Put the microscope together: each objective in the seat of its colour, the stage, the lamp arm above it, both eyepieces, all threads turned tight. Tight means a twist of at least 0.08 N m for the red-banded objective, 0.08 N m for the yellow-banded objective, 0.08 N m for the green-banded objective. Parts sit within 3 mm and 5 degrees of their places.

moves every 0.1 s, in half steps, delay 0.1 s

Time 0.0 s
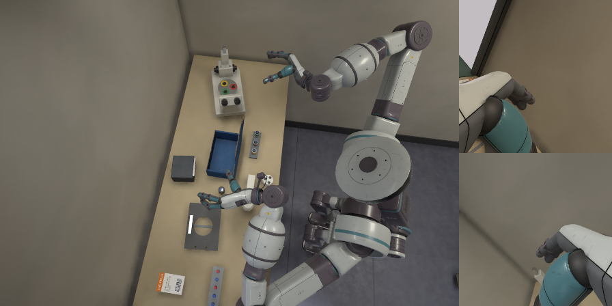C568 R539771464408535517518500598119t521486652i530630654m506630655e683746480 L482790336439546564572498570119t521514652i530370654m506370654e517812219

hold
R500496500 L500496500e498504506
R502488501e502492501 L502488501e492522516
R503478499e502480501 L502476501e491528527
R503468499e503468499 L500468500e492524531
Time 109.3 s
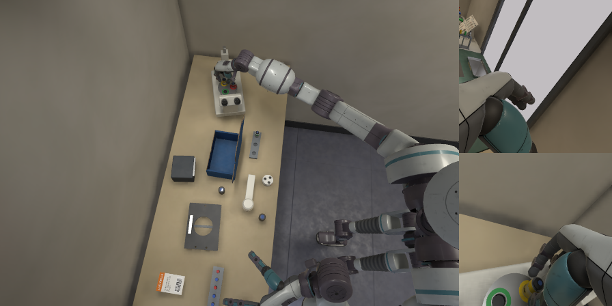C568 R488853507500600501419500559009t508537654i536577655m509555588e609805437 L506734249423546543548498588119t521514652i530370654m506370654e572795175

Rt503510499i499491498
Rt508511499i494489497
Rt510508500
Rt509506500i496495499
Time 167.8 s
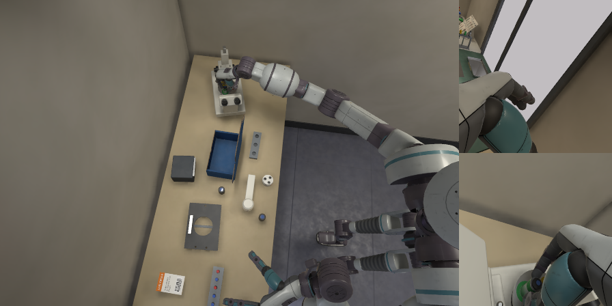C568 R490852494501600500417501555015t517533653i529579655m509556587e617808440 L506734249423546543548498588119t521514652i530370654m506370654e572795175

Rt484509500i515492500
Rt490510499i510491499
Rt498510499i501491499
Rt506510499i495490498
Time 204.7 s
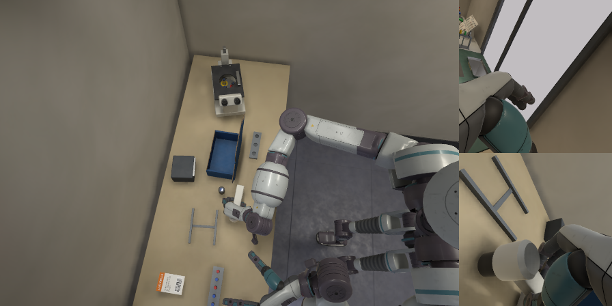C568 R503860335512582556403499523030t521531653i534581655m508581654e565786401 L506734249423546543548498588119t521514652i530370654m506370654e572795175

R501470498
R501476498
hold
R500494500
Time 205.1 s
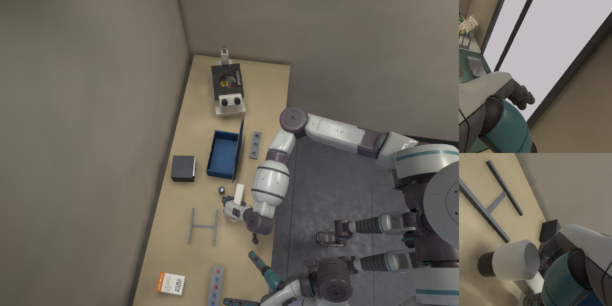C568 R503855334512582556403499523029t521531653i534581655m508581654e565784402 L506734249423546543548498588119t521514652i530370654m506370654e572795175

hold
hold
R506482502498494499500
R511464504498488499500e505474523
R523442508500484500500e509462535
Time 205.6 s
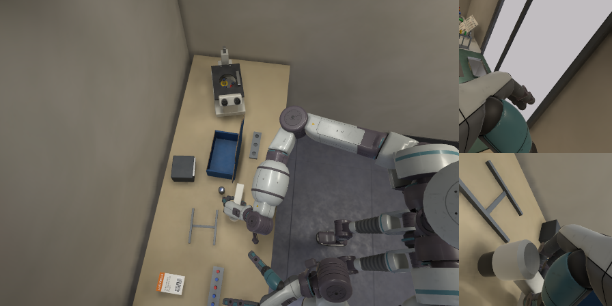C568 R504853335511582556402500520029t521531653i534581655m508581654e566782404 L506734249423547543548498588119t521514652i530370654m506370654e572795175

R534428512500484500500e516458541
R544412521499486497500e523452550
R548402527499486497500e528448556
R551400530501486498500e531448557
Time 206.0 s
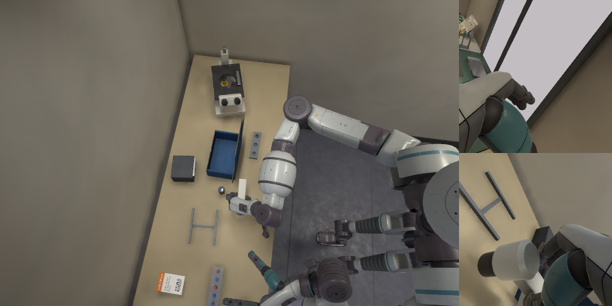C568 R510838338505582557400500509029t521531653i534581655m508581654e570772414 L506734249423546543548498588119t521514652i530370654m506370654e572795175

R550400534500488500500e536448556
R546400539500490500500e541446558
R546402545499490497500e547448560
R541404552501490498500e553450562
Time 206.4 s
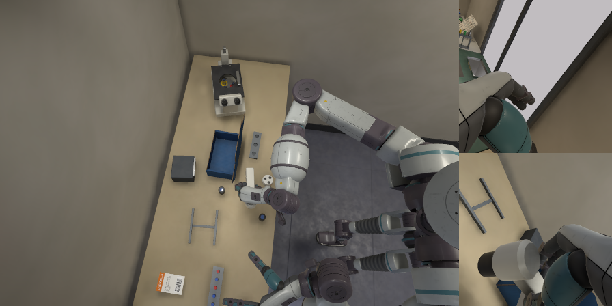C568 R520818345499582557400499500029t521531653i534581655m508581654e579762426 L506734249423546543548498588119t521514652i530370654m506370654e572795175

R540408558501490498500t505538487m500484494e561452563
R534410568501492498500e572456567
R527416577499492497500e582460568
R520426585499492497500e593468569
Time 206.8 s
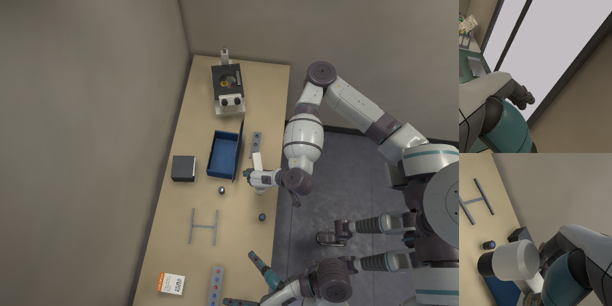C568 R527800358496582557400500492029t522531653i535581655m510581654e593753440 L506734249423546543548498588119t521514652i530370654m506370654e572795175

R511432592500494500500e596476564
R502442600500494500500e602482560
R497454602e602490556
R491460607500496500500e600492547
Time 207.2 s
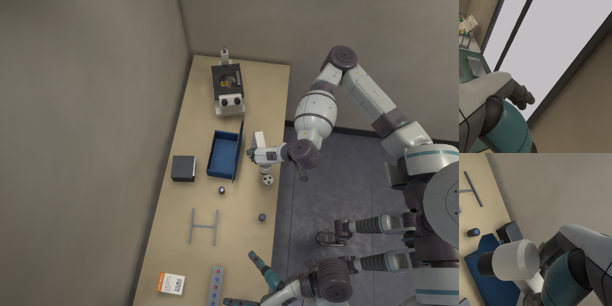C568 R529788377493583556401501487029t522531653i535581655m510581654e614749453 L506734249423546543548498588119t521514652i530370654m506370654e572795175

R485466607500496500500
R482476608
R478478609498498499500
R475482610
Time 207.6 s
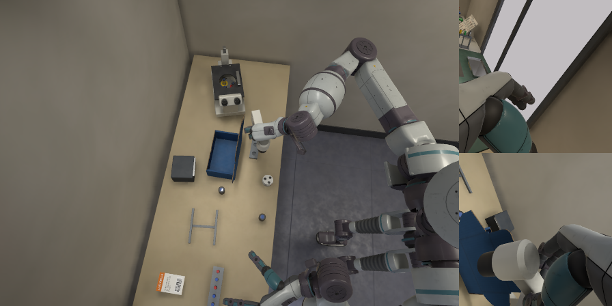C568 R526782400493583556401501485029t522531653i535581655m510581654e632750460 L506734249423546543548498588119t521514652i530370654m506370654e572795175

R473486609
R472490607
R470490606
R470492608
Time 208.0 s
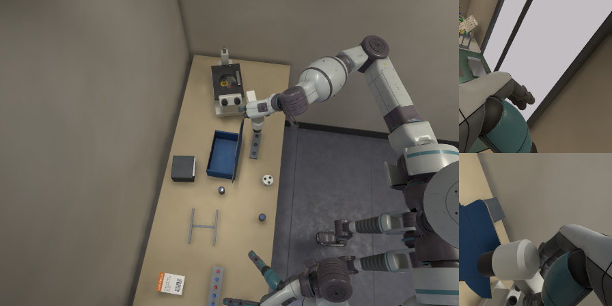C568 R520779422493583555401502485029t522531653i535581655m510581654e642751462 L506734249423546543548498588119t521514652i530370654m506370654e572795175

R470496608t505538486i496479493
R468496607499500502500
R468498607
R468500607
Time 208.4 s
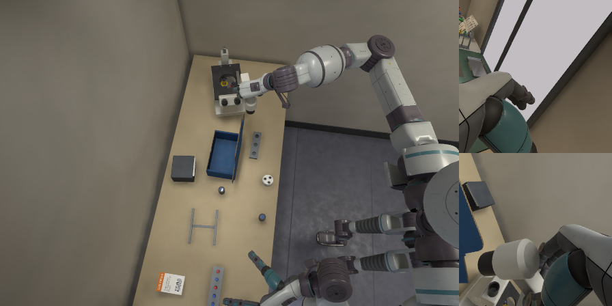C568 R514779445493583555401501485029t523531653i534581655m510581654e647752463 L506734249423547543548498588119t521514652i530370654m506370654e572795175

R466502607500502500500e499496502
R464502606e492492499
R465504604501502503500
R465508604501502503500
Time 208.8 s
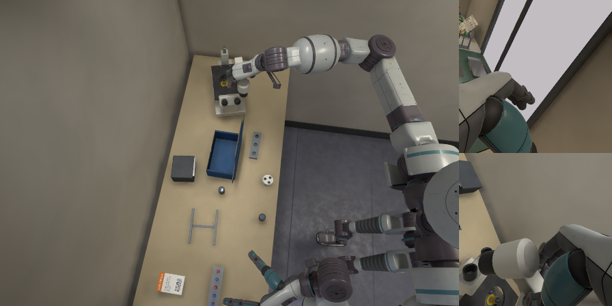C568 R507780468494583555401502486029t523532653i534581655m510581654e646751463 L506734249423547543548499588119t521514652i530370654m506370654e572795175

R465512604
R463514604500502500500
R463518602
R465522598501504503500
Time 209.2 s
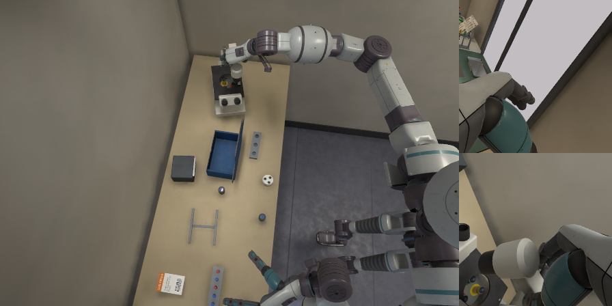C568 R500783490495583555401502487029t523532653i534581655m510581654e639752462 L506734249423547543548499588119t521514652i530370654m506370654e572795175

R467526592
R470528581e457502490
R473532567500502500500e458498488
R479534550
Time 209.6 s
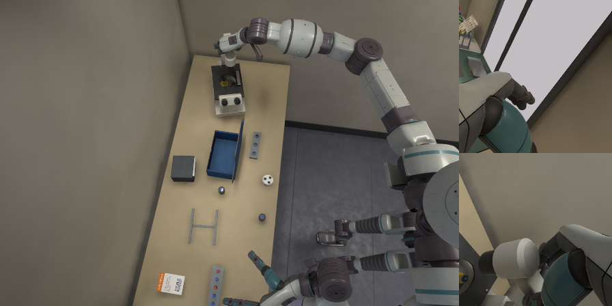C568 R494790509495583555401501489029t523532653i534581655m510581654e631752460 L506734249423547543548499588119t521514652i530370654m506370654e572795175

R485536533502502501500
R490532518502502501500
R496526505
R498512499
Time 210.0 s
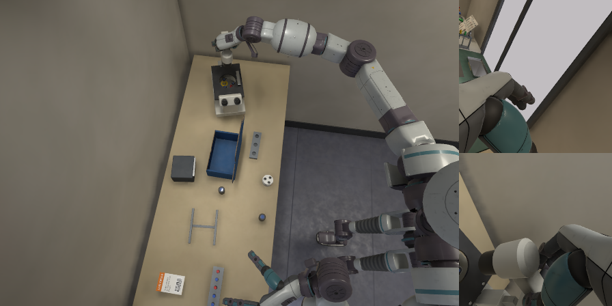C568 R492797516496583555400502491029t523532653i534581655m510581654e627754458 L506734249423547543548499588119t521514652i530370654m506370654e572795175

hold
hold
R501496496
hold
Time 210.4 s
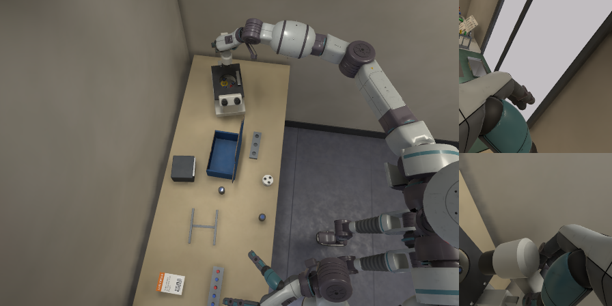C568 R492799516496583556400501491029t523532653i534581655m510581654e627754458 L506734249423547543548499588119t521514652i530370654m506370654e572795175

R501500498
R498504499497498501500
R497506501497496501500
R497506501497496501500
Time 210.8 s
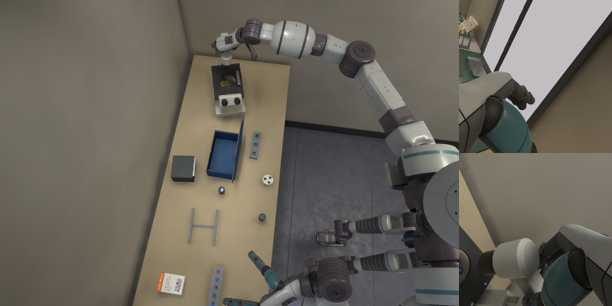C568 R491800516495584555401501490029t523532653i534581655m510581654e627754458 L506734249423547543548498588119t521514652i530370654m506370654e572795175

R500508500
R501508498
R501508498
R501508498
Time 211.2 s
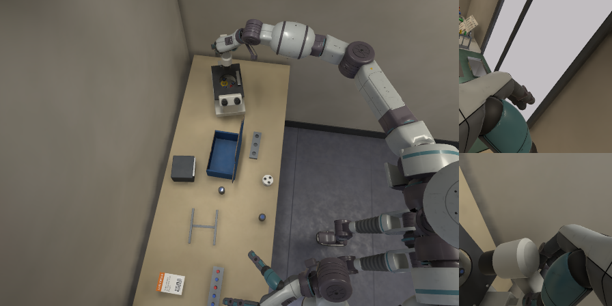C568 R491802517494584554401500489029t523532653i534581655m510581654e627755458 L506734249423547543548499588119t521514652i530370654m506370654e572795175

R501508498
R501508498
R501506498t503537487
R501504498
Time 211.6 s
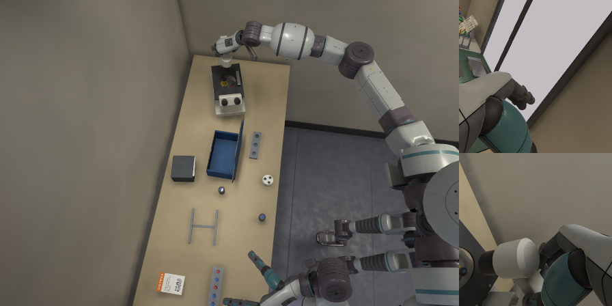C568 R491805517494584554401501489029t523532653i534581655m510581654e627756458 L506734249423547543548499588119t521514652i530370654m506370654e572795175

R501500498
hold
hold
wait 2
R501496496
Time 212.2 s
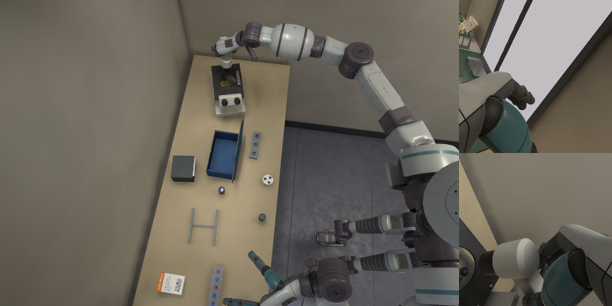C568 R491805517494584554401500489029t523532653i534581655m510581654e627756458 L506734249423547543548499588119t521514652i530370654m506370654e572795175

R501494496
hold
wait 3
R501500498
R501502498
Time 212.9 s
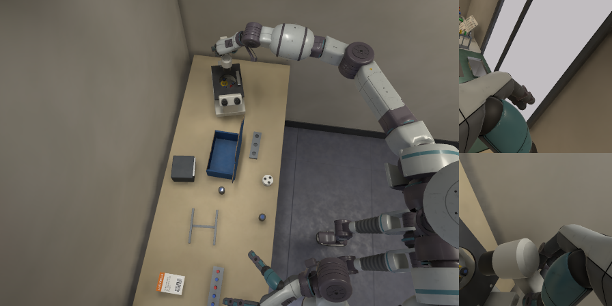C568 R491805516494584554401500489029t523532653i534581655m510581654e627756458 L506734249423547543548499588119t521514652i530370654m506370654e572795175

R501506498
R501506498
R501508498
R501506498
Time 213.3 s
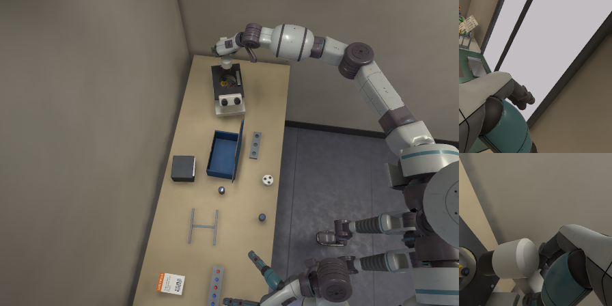C568 R491807516494584554401500489029t523532653i534581655m510581654e627757458 L506734249423547543548499588119t521514652i530370654m506370654e572795175

R503506499
R501506498
R501506498
R501506498
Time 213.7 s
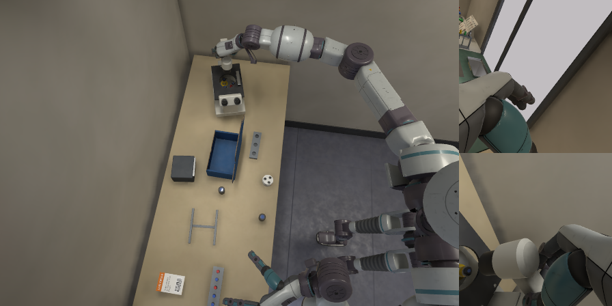C568 R491809516494584554401501489029t523532653i534581655m510581654e627757458 L506734249423547543548499588119t521514652i530370654m506370654e572795175

R501504496
R501504496
hold
hold
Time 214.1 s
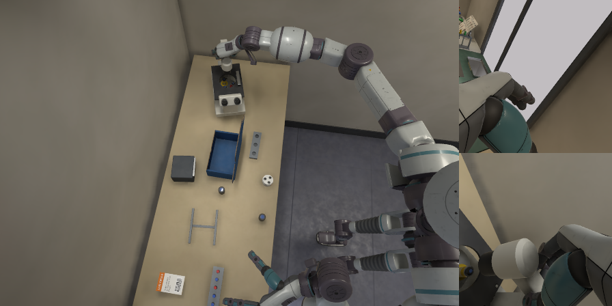C568 R491810516494584555401500489029t522532653i534581655m510581654e627757458 L506734249423547543548499588119t521514652i530370654m506370654e572795175

R501496498
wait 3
Rt502537486
hold
R501498498t501521494i499488496m499491497
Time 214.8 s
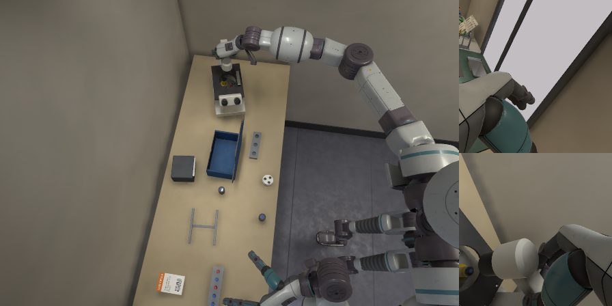C568 R491810516494584555401500489029t522532653i533581655m510582654e627757458 L506734249423547543548499588119t521514652i530370654m506370654e572795175

Rt500502500i500499500m500499500
R501496498t501500500i500501500m500501500
R501494498t501500500
Ri500501500m500501500
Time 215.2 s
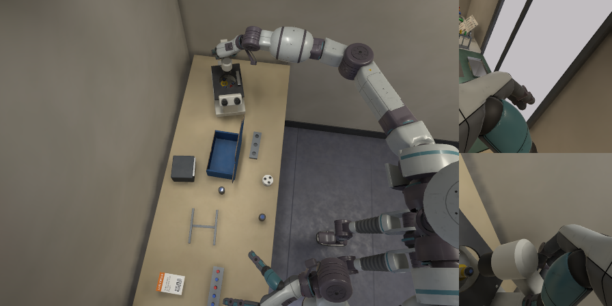C568 R491810516494584554401500489034t523529654i534583655m510583654e627757458 L506734249423547543548498588119t521514652i530370654m506370654e572795175

Rt500500499
Rt500497500i499504500m500504500
Rt499494500i499509499m500509500
Rt499492500i500510499m500510500
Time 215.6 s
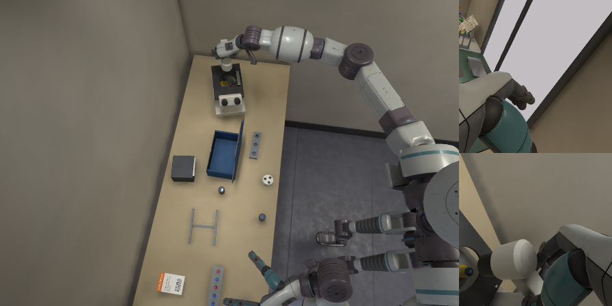C568 R491810516494584554401500489041t522526653i533588655m510588654e627757458 L506734249423546543548498588119t521514652i530370654m506370654e572795175

Rt499496500i500506499m499506500
hold
hold
R499500502
hold
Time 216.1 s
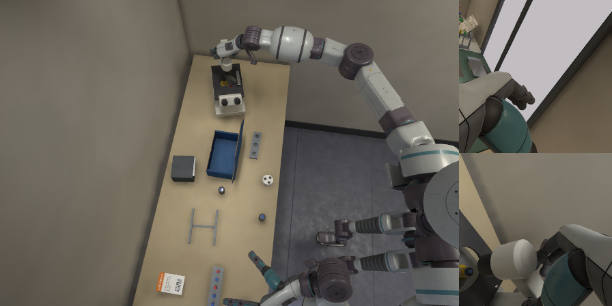C568 R491810516494584554401500489051t522522653i533593654m509594655e627757458 L506734249423547543548498588119t521514652i530370654m506370654e572795175

hold
hold
R502484494t500499500i501502500m500502500
R502464488
R498442474502498507500
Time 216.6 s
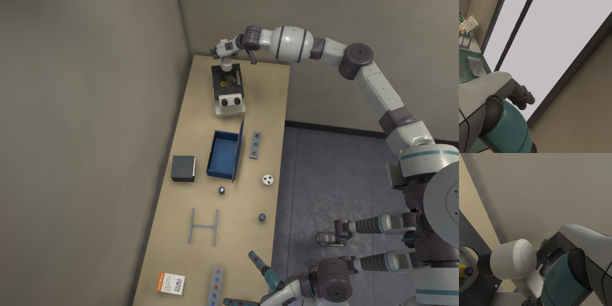C568 R491808516494584554401500488052t522522653i534594654m509595655e628757459 L506734249423547543548498588119t521514652i530370654m506370654e572795175

R495432460502498513500
R483436437504496520500
R471446416502496524500
R463462405502496524500
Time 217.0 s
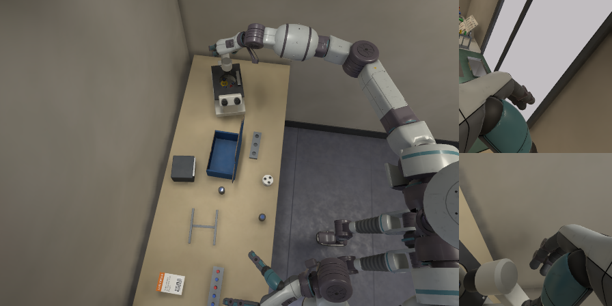C568 R488795506484581556401490486054t522521653i534595654m509596655e634755460 L506734249423546543548499588119t521514652i530370654m506370654e572795175

R458472401503496522500
R454480398504496520500e494500498
R454484398502496520500e489500496
R454488398502498520500e481506494
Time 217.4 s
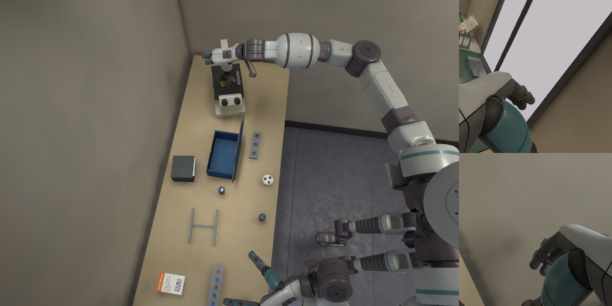C568 R479789485470577557405475484054t522521653i534595654m509596655e633756460 L506734249423547543548498588119t521514652i530370654m506370654e572795175

R455494396502498520500e473512491
R453496395500496519500e468514489
R455498396500496519500e464516488
R457502397501498517500e461520485
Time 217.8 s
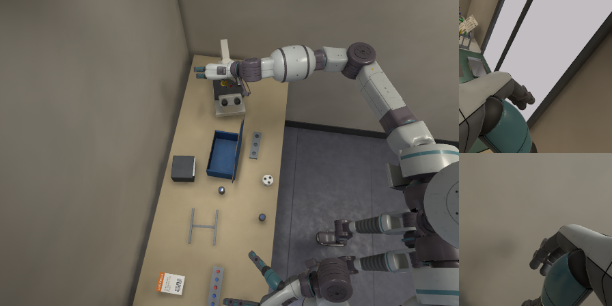C568 R469787464459571557409462482054t522521653i534595654m509596655e626758458 L506734249423547543548498588119t521514652i530370654m506370654e572795175

R457502397501498517500e455518483
R459504395499498516500
R462510394497498516500
R464508395497500516500
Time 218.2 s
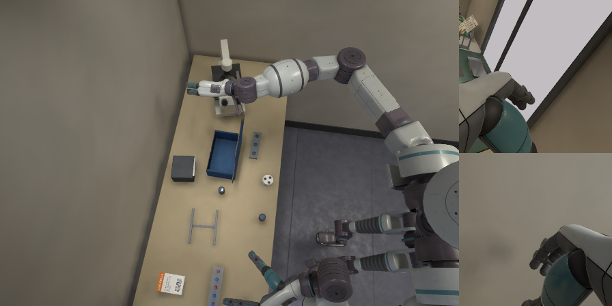C568 R460788442450566556415452481054t522521653i534595654m509596655e617763454 L506734249423547543548498588119t521514652i530370654m506370654e571795175

R466514394496500513500
R471520391494500513500e446530467
R478522391492502510500e446526465
R486526392491502508500e450526466
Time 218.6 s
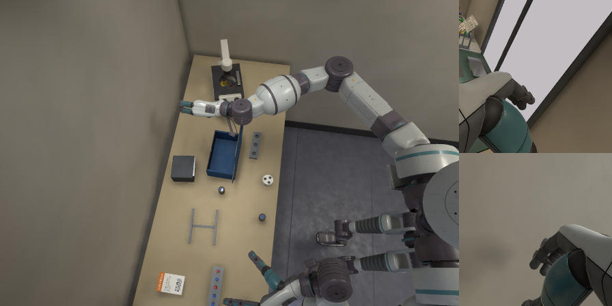C568 R453790420444563553420443483054t522521653i534595654m509596655e606769447 L506734249423547543548499588119t521514652i530370654m506370654e572794175

R494536392488504504500e453530465
R501538397487504500500e457528466
R509540398486506497500e457528464
R520554403486508491500e461530466
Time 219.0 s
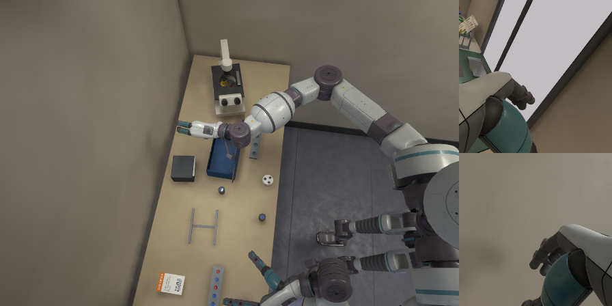C568 R452797398443566549421440490054t522521653i534595654m509596655e597775440 L506734249422546543548499588119t521514652i530370654m506370654e572795175

R530554407485508489500e464526464
R536554413486510485500e465522465
R543560417486510480500e465524465
R545566422487512477500e468526464
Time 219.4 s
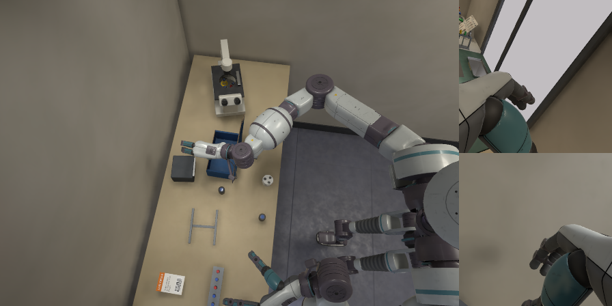C568 R458809379452576545416446502054t522521653i534595654m509596655e590780433 L506734249423546543548499588119t521514652i530370654m506370654e572795175

R548564428487512477500e470524464
R549564430487514475500
R553574436489514471500
R550574439489514469500
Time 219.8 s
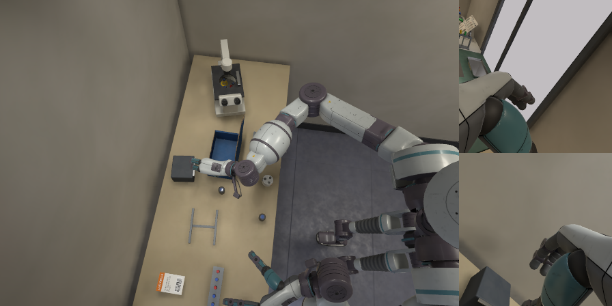C568 R469823364470586540409462514054t522521653i534595654m509596655e584786426 L506734249423547543548498588119t521514652i530370654m506370654e572795175

R550576445489514469500e472528459
R546578452490514467500e474526459
R540576463491514470500e479528461
R527566475493514472500e484526465
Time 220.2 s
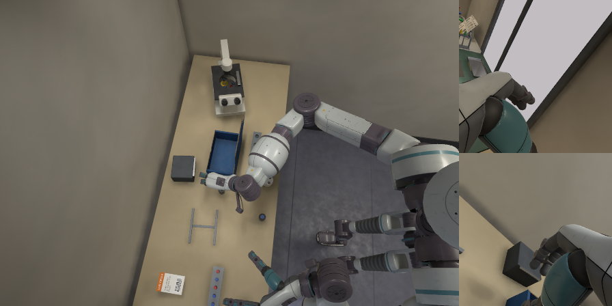C568 R480839353494593536405484526054t522521653i534595654m509596655e579792418 L506734249423547543548498588119t521514652i530370654m506370654e571795175

R520560486495510477500e488524473
R510544495497508484500e492516480
R507534498498504489500
R502516501
